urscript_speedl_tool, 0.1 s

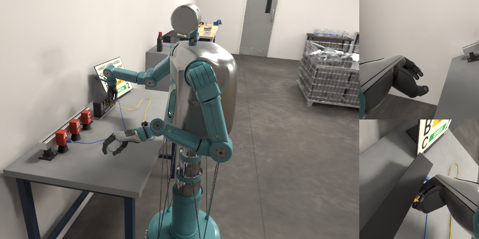R -413 725 1774, -10 90 -43, 28 44 85, 7, tips 13 35 124, 23 58 126, 4 56 125. L -250 641 1036, -57 82 -5, 72 53 46, 30, tips 15 -24 124, 21 -69 126, 4 -69 125. Base. Camera 1615, 3 42 91, 100 -6 0

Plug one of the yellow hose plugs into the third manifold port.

speedl(in_tool([0.008, 0.003, -0.007, 0.00, 0.00, 0.00]), a=5) # right
rq_move(247) # right
set_thumb([-0.005, -0.120, 0.030]) # right
set_index([0.010, 0.100, 0.020]) # right
set_middle([-0.004, 0.080, 0.010]) # right
speedl(in_tool([0.000, 0.000, 0.000, 0.00, 0.00, 0.00]), a=5) # left
rq_move(174) # left
set_thumb([0.000, 0.000, 0.000]) # left
set_index([0.000, 0.000, 0.000]) # left
set_middle([0.000, 0.000, 0.000]) # left
set_base([0.000, 0.000, 0.00])
